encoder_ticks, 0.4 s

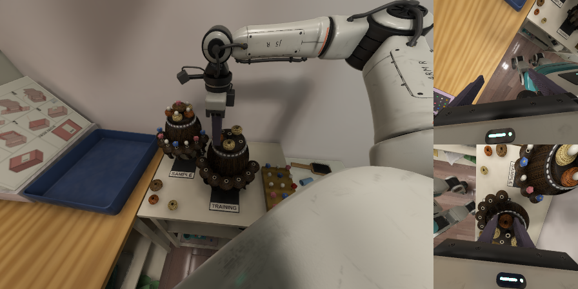R joints 118 52 -113 106 -73 86 0, 442 -253 271, 0 0 -100, 77 -64 0, 44. L joints 28 138 17 115 -27 106 -150, 207 309 512, 0 0 -100, 0 -100 0, 128. Torso joints 369. Base. Head -34 45. Camera 137 -45 601, 59 -39 -71, -56 -83 0
3396,2634,768,3254,1215,3022,2046,44,2362,3617,2243,3360,1745,3255,344,128,369,0,0,2048,1661,2561

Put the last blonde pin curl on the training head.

3414,2631,754,3252,1227,3020,2042,51,2363,3617,2243,3360,1745,3255,344,128,369,0,0,2048,1662,2561
